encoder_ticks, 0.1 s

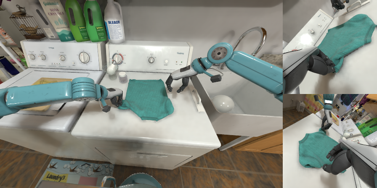R joints 89 43 -74 94 101 -68 -27, 517 -135 1023, -1 0 -100, 26 96 0, 23, tips 15 28 124, 21 66 125, 4 66 125. L joints 82 56 -85 128 48 -64 54, 459 156 946, 3 -1 -100, -90 43 -3, 0, tips 14 -41 125, 22 -50 126, 6 -48 124. Torso joints 299. Base. Camera 152 7 1356, 69 6 -72, 8 -100 0
3059,2542,1209,3117,3195,1280,1737,23,15,28,124,21,66,125,4,66,125,2976,2681,1085,3509,2589,1317,2663,0,14,-41,125,22,-50,126,6,-48,124,299,0,0,2048

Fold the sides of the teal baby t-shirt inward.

3059,2542,1209,3118,3194,1279,1737,23,15,28,124,21,66,125,4,66,125,2984,2708,1082,3491,2642,1372,2564,0,20,-76,107,18,-26,114,5,-39,119,299,0,0,2048
